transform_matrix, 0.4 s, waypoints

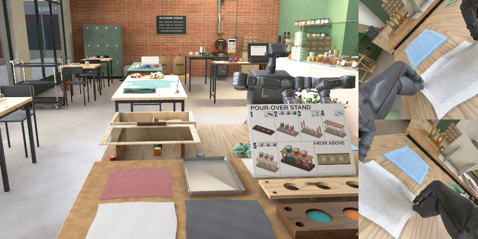R 483 23 881, 3 0 -100, 100 9 3, 0, tips 15 35 125, 21 50 126, 1 51 125, -12 46 122, -28 49 109. L 486 229 880, 3 0 -100, -99 11 -3, 0, tips 16 -40 125, 22 -52 126, 5 -51 126, -12 -46 122, -28 -49 109. Base. Camera 2401 -760 1391, -97 3 -26, 3 100 0
right matrix: -0.090 0.995 0.031 0.483 0.996 0.090 0.004 0.023 0.001 0.031 -1.000 0.881; gripper: 0.000; thumb: 0.015 0.035 0.125; index: 0.021 0.050 0.126; middle: 0.001 0.051 0.125; ring: -0.012 0.046 0.122; little: -0.028 0.049 0.109
left matrix: -0.112 -0.993 0.030 0.486 -0.994 0.112 0.000 0.229 -0.004 -0.030 -1.000 0.880; gripper: 0.000; thumb: 0.016 -0.040 0.125; index: 0.022 -0.052 0.126; middle: 0.005 -0.051 0.126; ring: -0.012 -0.046 0.122; little: -0.028 -0.049 0.109
base: 0.000 0.000 0.000

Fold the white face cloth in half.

right matrix: -0.090 0.995 0.042 0.510 0.996 0.090 0.006 0.022 0.003 0.042 -0.999 0.914; thumb: 0.021 0.079 0.100; index: 0.018 0.025 0.113; middle: 0.005 0.039 0.118; little: -0.027 0.049 0.109
left matrix: -0.111 -0.993 0.040 0.512 -0.994 0.111 -0.002 0.229 -0.003 -0.040 -0.999 0.914; thumb: 0.021 -0.085 0.098; index: 0.018 -0.025 0.112; middle: 0.006 -0.038 0.119
